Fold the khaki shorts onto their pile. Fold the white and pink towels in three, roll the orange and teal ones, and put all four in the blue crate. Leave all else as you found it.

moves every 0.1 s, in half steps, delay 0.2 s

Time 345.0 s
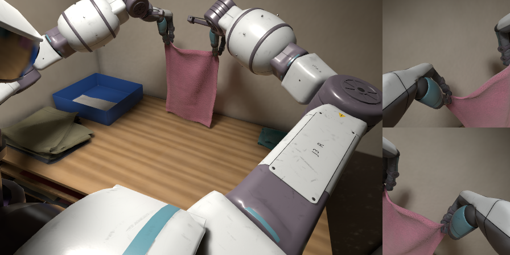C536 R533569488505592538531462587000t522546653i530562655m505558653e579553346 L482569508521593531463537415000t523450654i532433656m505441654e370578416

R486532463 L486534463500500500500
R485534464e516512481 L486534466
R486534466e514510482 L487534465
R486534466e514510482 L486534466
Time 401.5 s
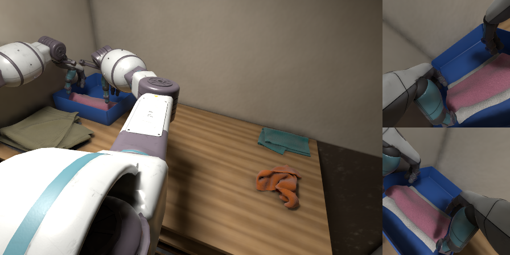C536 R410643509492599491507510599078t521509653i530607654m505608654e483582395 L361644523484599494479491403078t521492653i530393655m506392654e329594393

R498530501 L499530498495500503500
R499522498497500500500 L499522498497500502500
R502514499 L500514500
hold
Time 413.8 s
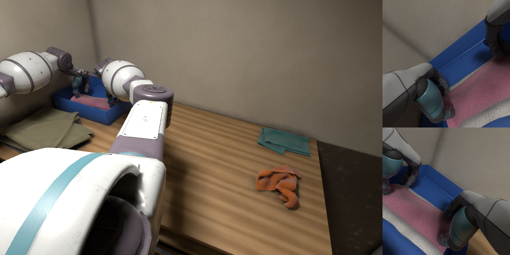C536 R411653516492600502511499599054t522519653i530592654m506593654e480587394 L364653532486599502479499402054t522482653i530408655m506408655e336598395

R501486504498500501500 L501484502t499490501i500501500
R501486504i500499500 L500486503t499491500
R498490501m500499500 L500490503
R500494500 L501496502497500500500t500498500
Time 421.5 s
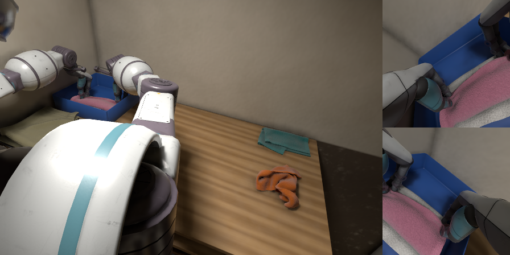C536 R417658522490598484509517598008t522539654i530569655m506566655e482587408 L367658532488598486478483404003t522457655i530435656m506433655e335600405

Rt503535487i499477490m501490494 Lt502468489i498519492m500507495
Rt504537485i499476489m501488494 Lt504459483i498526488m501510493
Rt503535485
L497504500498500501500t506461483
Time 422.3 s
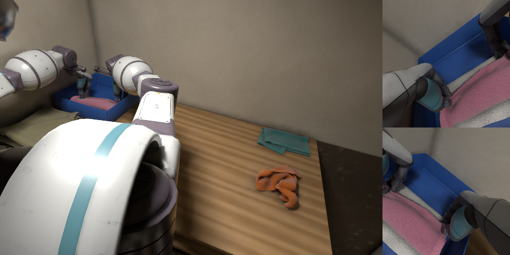C536 R417658522490598484509517598000t521545653i528566655m505563654e482587408 L367658531487598485478482404000t522456654i530436655m506436654e335600406

R500496500500502500500i497475488 L498498501t504461483
R500492500502504499500 L498494501503502498500
R500488500504504499500 L500488503504502499500
R500484500507504500500i497474488m502489494 L498484504507502500500i498527487
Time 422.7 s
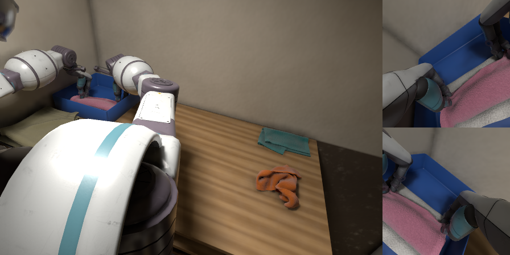C536 R417657522489598484510517598000t522546653i531566655m505562654e483587408 L367658531488598486477483404000t522455654i530436655m506436654e334600405

R500480500509502499500 L501482504509502499500
R500480500509502499500t503535485 L500482503508502497500
R500480500509502499500 L501482504509502496500e480496492
R500482500509500499500 L501480504510500497500
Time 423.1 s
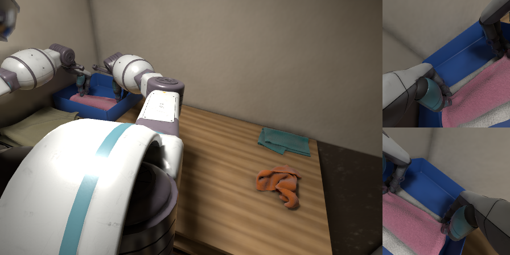C536 R417654523490599490512511599000t522545653i530565655m505562654e487586409 L367654532488599491476488404000t522455654i531436656m506436654e332600404

R501482502510500497500 L501480504510500497500
R501482502510500497500 L503482505510500497500
R500482500512500499500 L502482506512500496500
R500482500512500499500i498473488 L502482506512500496500
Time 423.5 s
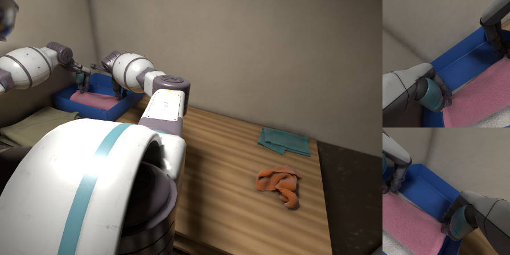C536 R417649523491600498513504599000t522546653i530566655m505562654e492585409 L367650534490600498475496403000t522455654i531435656m506436654e328600402

R503482500512500499500 L502482506512500496500
R500484500512500499500e519488499 L503484505512500496500
R500488500510500497500t504536484m502488494 L502488503510500497500
R500490500 L501492502508500497500
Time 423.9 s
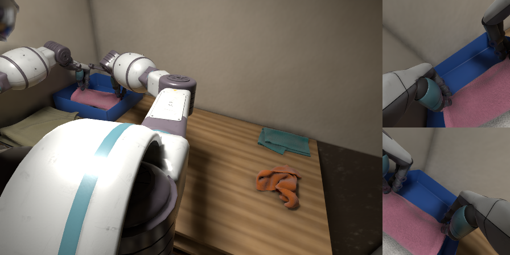C536 R417645524492599506513495599000t522546653i531565656m505562654e496583409 L368646535493599507475505403000t522454654i531435656m506436654e324601400

R500496500504500499500 L500496503
L500498503503500500500
hold
hold
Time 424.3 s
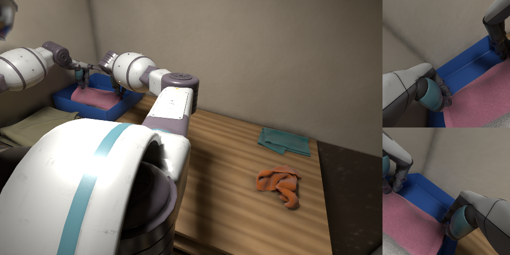C536 R417643524493599512513489599000t522546653i531565656m505562654e498582408 L368644536494599511476510403000t522454654i531435656m506436654e322601399

R500500500
R500500500
hold
L500502500
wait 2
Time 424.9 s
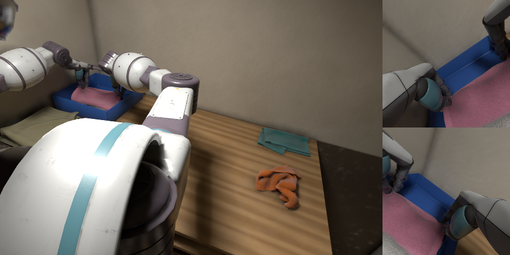C536 R417644524493599512513490599000t522546653i531565656m505562654e499582408 L368644536494599512476510404000t522454654i531435656m506436654e322601398

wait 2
R501502502 L501500502
R502502503 L501502504502500499500
R502504506503500500500 L503504508503500498500
R504506509504498499500 L504506512504500499500
R505510511506500498500 L505508514504500499500
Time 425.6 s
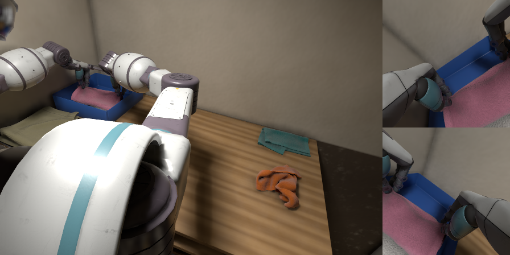C536 R417644524493599511513490599000t522546653i531565656m505562654e499582408 L368644536494599513476511404000t522454654i531435656m506436654e322601399

R506508513506500498500 L506510515506500498500
R504510512507500500500 L505512514506500498500
R506510513 L506512513506500498500
R505512511504500499500 L505512511506500498500
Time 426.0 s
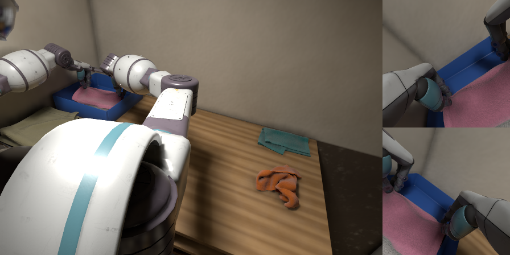C536 R418645526493599515513486598000t522546653i531565656m505562654e498583408 L369645539495599515476513404000t522454654i531435656m506436654e324603399

R505512511504500499500 L505514511504500499500
R504516509506500498500 L504516512504500499500
R504516509504500499500 L505516511504500499500
R504518509504500499500 L504516509504500499500
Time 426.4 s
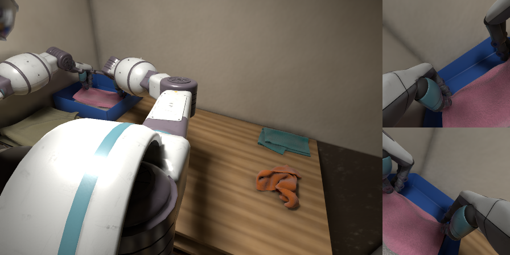C536 R419648529494598518512482598000t522546653i531565656m505562654e497585408 L370648542496598519476518405000t522454654i531435656m506436654e326604400

R504516509506500501500 L503516508504500499500
R503518508504500499500 L503518508506500498500
R505518507504500499500 L503520508
R502518506504500499500 L503518508504500499500
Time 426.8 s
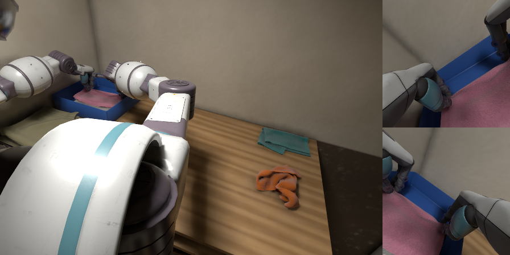C536 R420651531494598521512480597000t522546653i531565656m505562654e497587408 L371651544497598522476520405000t522454654i531435656m506436654e328606400

R503516505 L502516506
R501512502e498500501 L501512502
R501508502 L501506502
L500504500
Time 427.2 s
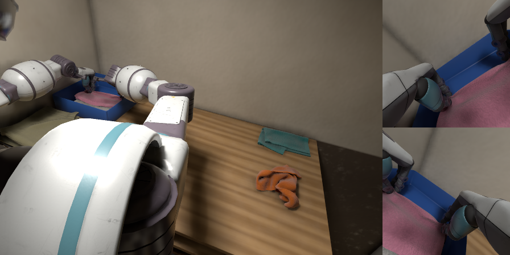C536 R421654533494597524512477596000t522546653i531565656m505562654e496590407 L372655546497597525476523406000t522454654i531435656m506436654e330608400

hold
hold
hold
L500500503
R501500504t502525490i498483492m501496496 L501500504t503473489i498517493m500503497
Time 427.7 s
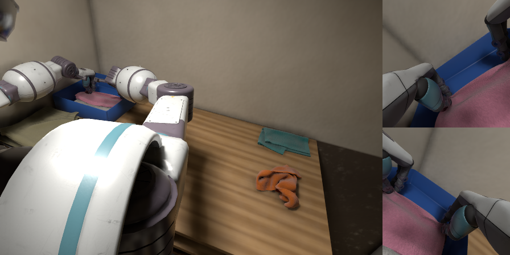C536 R421656533494597524513477596000t522546653i531565656m505562654e496589407 L372656546497597525476524406000t522454654i531435656m506436654e330609400

R502500506t500503497i499504498m500513500 L502500506t501497497i499496499m500489500
R502498506t499484500i499519500m501521501 L502500506t499516499i498481500m500482500
R503498508t499480501i499521499m501525501 L503498508t499520500i498477499m500484500
R503496508t500478501i499521498m501520499 L505496507t500522500i498479498m500483500
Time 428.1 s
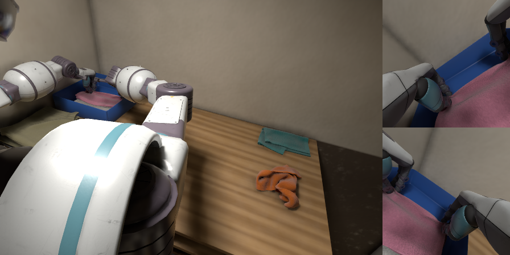C536 R421656534494597524512477596002t522547652i531570656m505568654e495589408 L372656547497597525476523406002t522454653i531433656m506430654e331608400

R505496507t500490500i500510499m500509499 L505496507t500511500i500490499m500491500
R503496505t500498500i500502500m500501500 L502496506t500506500i500498500
R502492506 L502492506m500499501
R501490504 L501488504t500499500
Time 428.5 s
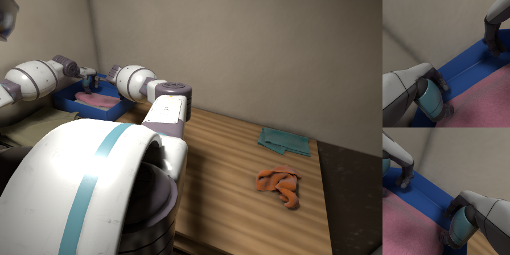C536 R422655535494597524512477596044t521526653i530591654m506591654e494589408 L373656548497597525476523406043t521474653i529411654m506412654e332608401

R502488503i500499500 L501486502t500497500
R503486500 L500486500t500496500
R500476500498500501500 L500478500498500501500
R500468500496500501500 L500468500496500501500e499476508
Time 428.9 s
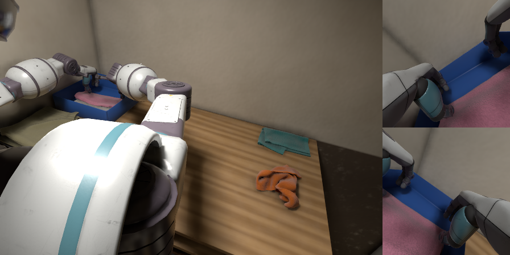C536 R422653536494597524512477596041t521527653i530589655m506589655e494588408 L373653549497597525476524406042t521474653i530412655m506411655e333607402

R500464500494500502500 L500464500494500502500e500470510
R498464497493500500500 L499464498494500502500
R497466495493500500500 L499468496493500500500
R495464496494500502500 L498464494493500500500
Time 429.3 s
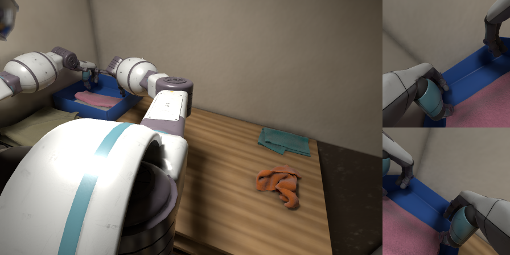C536 R422646536494597521513480597041t521527653i530589655m506589655e494585408 L373647549496597522476521405040t521472653i530412655m506412655e333603404

R497464492494500502500e505474504 L495464493494500502500
R497466490493500500500 L496466491494500502500
R495466486493500500500 L496466488494500502500
R492466486493500500500 L495464486492500503500
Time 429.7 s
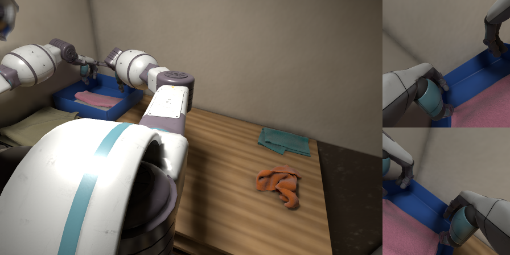C536 R421639534493598517513484598041t521527653i530589655m506589655e495581409 L372640548495598518476516404040t521472653i530412655m506412655e332599405

R491466484493500500500 L494466485492500503500
R491470484493500500500 L494468485493500500500
R495478486 L494478487494500499500
R497484492496500501500 L495484493496500501500
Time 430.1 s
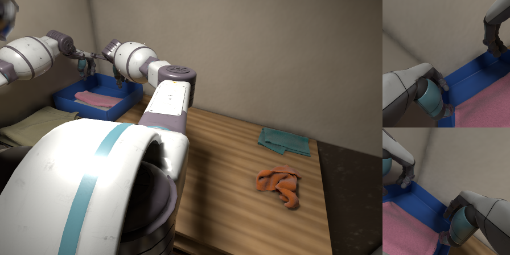C536 R420633531493599513513488598041t521527653i530589655m506589655e496577409 L372633545494599514476512404040t521472653i530412655m506412655e331595405

L498494497
hold
R500502500 L500502500
hold
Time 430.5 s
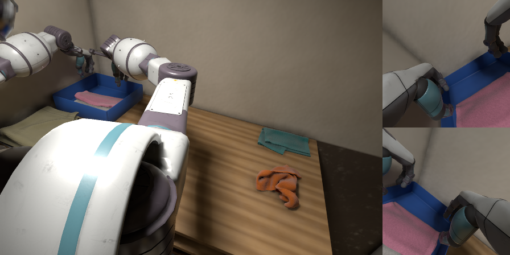C536 R419629529493599510513492599041t521527653i530589655m506589655e496575410 L371630543494599511476509403040t521472653i530412655m506412655e329593405

hold
R500498500
R500498500
hold
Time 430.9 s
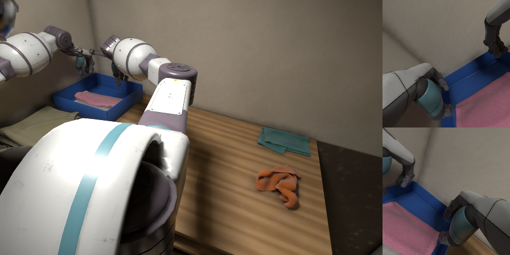C536 R419629529493599509513492599041t521527653i530589655m506589655e496575410 L370630543494599510476509403040t521472653i530412655m506412655e329593405

hold
hold
B498499495
B494495482
B488490464
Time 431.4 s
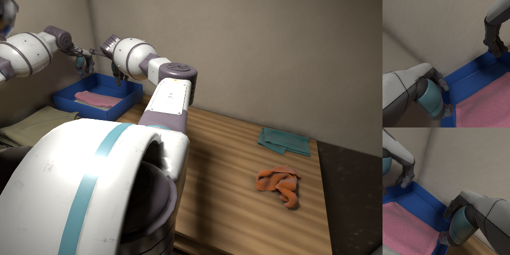C536 R419629529493599509513492599041t521527653i530589655m506589655e496575410 L371630543494599510476509403040t521472653i530412655m506412655e330593405

B483486448
B480483439
B479482437
B481484443
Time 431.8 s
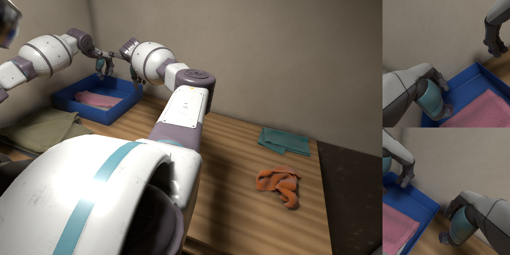C536 R451630524494599510524492597041t521527653i530589655m506589655e510575399 L404630543496599511465508407040t521472653i530412655m506412655e344593409

B485488455
B491493472
hold
hold
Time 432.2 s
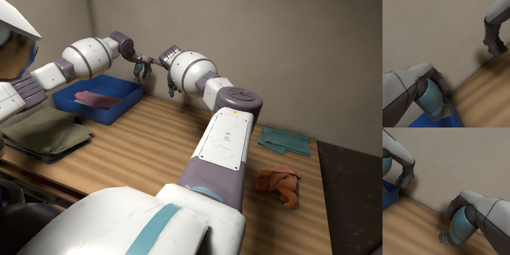C536 R494629509495599512539491592041t521527653i530589655m506589655e534575375 L450629535496599512451508413040t521472653i530412655m506412655e372593414

hold
hold
hold
hold
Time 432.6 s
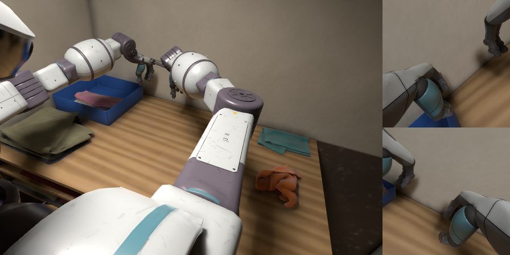C536 R494630509495599511539492592041t521527653i530589655m506589655e536575373 L450631536497599511450508414040t521472653i530412655m506412655e374593414

hold
hold
hold
hold
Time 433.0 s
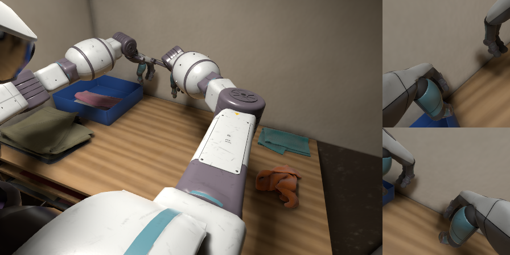C536 R495629508495599511540492591041t521527653i530589655m506589655e536575373 L452630535497599512450509414040t521472653i530412655m506412655e374593414

R509498491t500499500i500501500m500501500 L500498493499500498500t500502500i500499500m500499500
R519498482t500498500i500502500m500502500 L498496484t500503500i500498500m500498500
R536496467500498500500 L495494469497500495500
R548496454 L494490457496500491500
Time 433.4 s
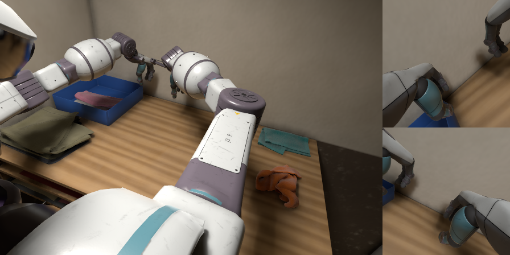C536 R495629508496599511540491591041t521527653i530589655m506589655e537575372 L451630534497599511450509414041t521473653i530411655m506411655e374593414

R563494443497498500500e586496456 L491488450494500487500i500499500
R570496436e589494449 L492488444491502487500
R575494432497498500500e590494444 L493486441491502487500
R576496431496496501500e585496440 L493484441491502487500
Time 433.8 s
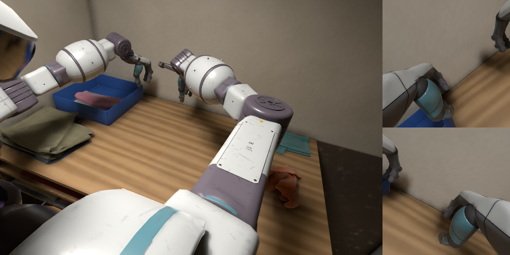C536 R504629499496599511538491592045t521526653i530590655m506590655e551575366 L450628526503600509451509413045t521475653i530410655m506410655e365597411

R576498431e579498439 L494486443490500485500
R576498434e575496437 L495486445490500485500
R577500436497498500500e570496436 L495488447490502485500
R577500436e566496434 L497488451490502485500
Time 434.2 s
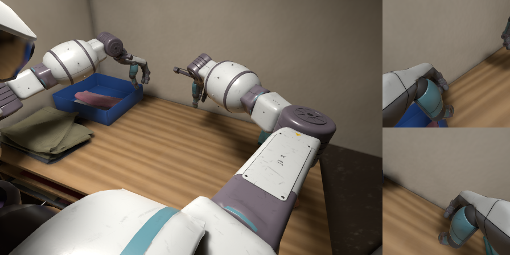C536 R520627485496599510537492593045t521525653i530590655m506590655e569574354 L449625514512599503451509413045t521475653i530409655m506410655e354599407

R578498437496498501500e561496434 L498484452491502484500
R578500437496498501500e559496434 L501486453490502485500
R579500439496498501500e555496432 L502488457490502485500
R580498441e549496431 L503484459490502485500
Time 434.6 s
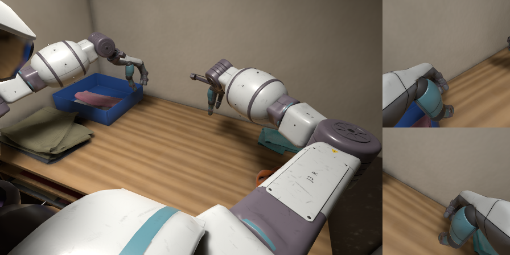C536 R538627470497600509536493593045t521525653i530590655m506590655e583574340 L449622502524597497451509413045t521475653i530409655m506410655e346601402

R580500441497500500500e545496432 L502484462491500484500
R579502439496500498500e542496431 L504488460491500484500
R579504442494498499500e540496432 L505488462490502485500
R580502443e537496432 L506484464490502485500
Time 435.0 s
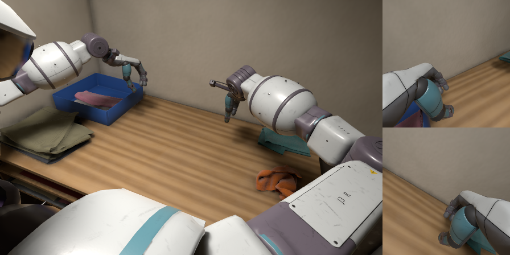C536 R555627458497600507535494594045t521525653i530590655m506590655e594573325 L450619493534594491452509413045t521475653i530409655m506410655e340603399

R580504443e534496430 L507486465490502485500
R582502442497500500500e529496430 L507484465491502484500
R582504442e526496433 L507484465490502483500
R582510442496498498500e524498437 L509488467490502483500
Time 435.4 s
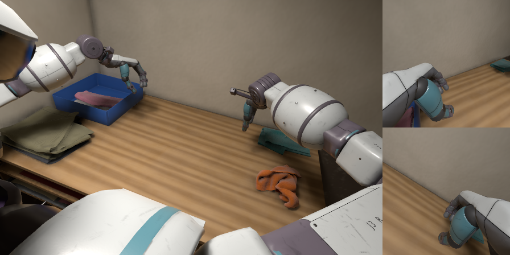C536 R570628447498600505534496594045t521525653i530590655m506590655e603572311 L452616486543589485452509413045t521475653i530409655m506410655e336605396

R581510445e522498438 L511488470488502484500
R582508447497500500500e519496440 L512484472491502484500
R584510445496500501500e516496442 L512486472491502484500
R585508447496500498500 L512484472490502483500
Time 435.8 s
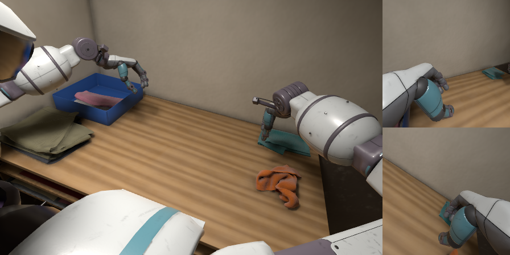C536 R589630434499600503533497594045t521525653i530590655m506590655e608572296 L455612478554581478452509413045t521475653i530409655m506410655e333607393

R576508451 L511486477490502485500
R564508459497500500500 L510492483491502487500
R546508472 L509492489495502489500
R528506485 L505496494
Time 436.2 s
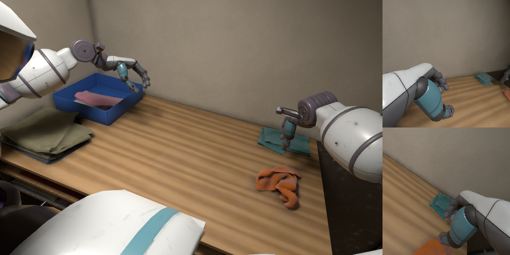C536 R606631423500600501533499594045t521525653i530590655m506590655e611571284 L457609472562574473452509413045t521475653i530409655m506410655e331609390

R511502495 L503498498
R503498498
hold
L499502498499500498500
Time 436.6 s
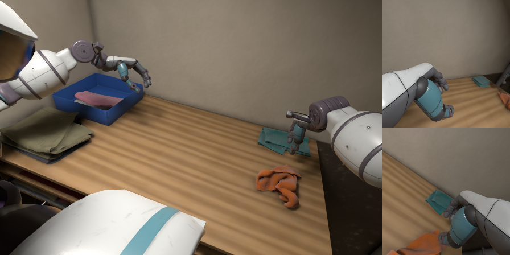C536 R611632420500600500533500594045t521525653i530590655m506590655e612572280 L459607471565571471451509413045t521475653i530409655m506410655e331610390

hold
L500500500
hold
hold
R500502500
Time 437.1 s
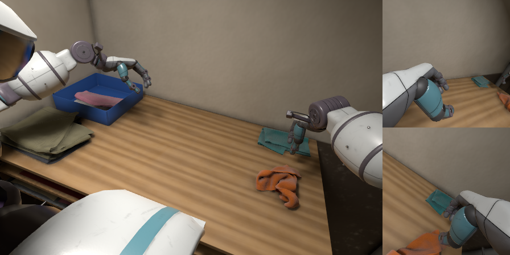C536 R611632420500600500533500594045t521525653i530590655m506590655e612572280 L459608471565570471451509413045t521475653i530409655m506410655e331611389

hold
R501502502
hold
hold
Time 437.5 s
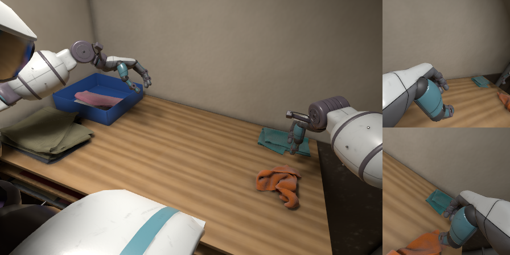C536 R611632420500600500533500594045t521525653i530590655m506590655e612572280 L459607471565570471451509413045t521475653i530409655m506410655e331611390

hold
R503504498500498500500t500504500i500496500m500496500
R507508495500494500500i500498500m500498500
R513518491500490500500t501514498i500492499m500495499
R520526486500484500500t500502500i500498500m500498500
